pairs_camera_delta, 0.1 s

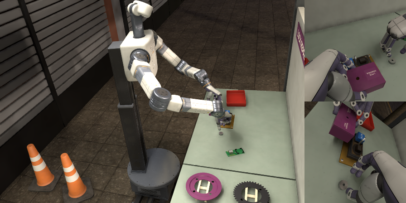R 414 148 1675, 12 85 52, 56 -49 67, 32, tips 15 23 124, 23 71 126, 6 70 125, -10 41 66, -22 39 60. L 403 32 1803, -6 100 5, -94 -7 33, 34, tips 15 -14 124, 14 -80 125, 6 -45 63, -10 -42 56, -22 -42 51. Base. Camera 1101, -13 -85 -51

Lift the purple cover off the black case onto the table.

R: position x=+0 y=+1 z=+0 grip=+1 thumb thumb_x=+0 thumb_y=+0 thumb_z=+0 index index_x=+0 index_y=+0 index_z=+0 middle middle_x=+0 middle_y=+0 middle_z=+0 ring ring_x=+0 ring_y=+0 ring_z=+0 little little_x=+0 little_y=+0 little_z=+0 | L: position x=-15 y=+30 z=+31 rotation rx=+0.1 ry=+0.0 rz=+0.2 grip=-16 thumb thumb_x=+1 thumb_y=-19 thumb_z=-3 index index_x=+2 index_y=+17 index_z=-2 middle middle_x=+0 middle_y=+0 middle_z=+0 ring ring_x=+0 ring_y=+0 ring_z=+0 little little_x=+0 little_y=+0 little_z=+0 | base forward=+0 left=+0 turn_left=+0.0
